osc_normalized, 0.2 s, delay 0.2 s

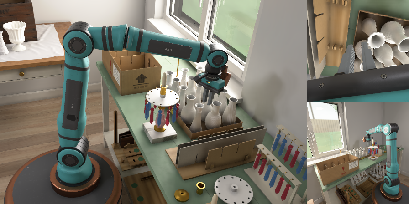R 591 -326 211, 0 1 -100, -24 97 1, 16. Base. Camera -269 -1169 962, 47 69 -55, 85 -53 6

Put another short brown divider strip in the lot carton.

[0.000, -0.176, -0.014, 0.001, -0.003, -0.157, 0.71, 0.000, 0.000, 0.000]
